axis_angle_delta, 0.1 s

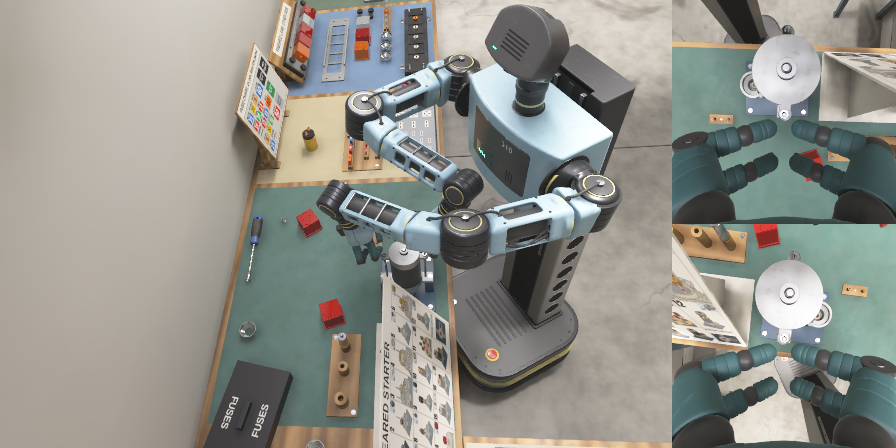R 325 43 999, 29 -11 -95, -37 -93 -1, 12, tips 19 -14 110, 19 14 109, -19 13 109, -19 -14 109. L 449 -24 998, -27 14 -95, 47 88 0, 11, tips 19 14 109, 19 -14 109, -19 -13 109, -19 13 109. Base. Camera 696 677 2124, -14 -59 -80, -89 42 -16

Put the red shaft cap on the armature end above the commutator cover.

right position: 0.0 0.0 0.9; rotation: -0.92 0.38 0.01 0.1; gripper: 1.2; thumb: 0.0 0.0 0.0; index: 0.0 0.0 0.0; middle: 0.0 0.0 0.0; ring: 0.0 0.0 0.0
left position: -0.1 0.0 0.9; rotation: 0.59 0.81 0.03 0.1; gripper: 1.2; thumb: 0.0 0.0 0.0; index: 0.0 0.0 0.0; middle: 0.0 0.1 -0.1; ring: 0.0 0.0 0.0
base: 0.0 0.0 0.0
